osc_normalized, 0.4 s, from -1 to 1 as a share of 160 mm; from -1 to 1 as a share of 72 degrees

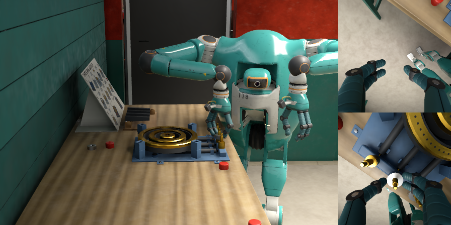R 327 -106 66, 1 0 -100, -48 -88 0, 32, tips 0 -25 145, 12 24 146, -12 24 146. L 461 179 137, 0 0 -100, -67 -74 0, 38, tips 0 28 145, 12 -27 147, -12 -27 146. Base. Camera 1945 223 628, -91 -30 -28, -32 95 0

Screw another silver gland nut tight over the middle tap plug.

[0.000, 0.001, -0.037, -0.001, 0.001, 0.102, 0.56, 0.000, 0.020, -0.006, 0.000, -0.030, -0.003, 0.000, -0.013, -0.002, 0.000, 0.000, 0.000, 0.000, 0.000, 0.000, 0.39, 0.000, 0.000, 0.000, 0.000, 0.000, 0.000, 0.000, 0.000, 0.000, 0.000, 0.000, 0.000]
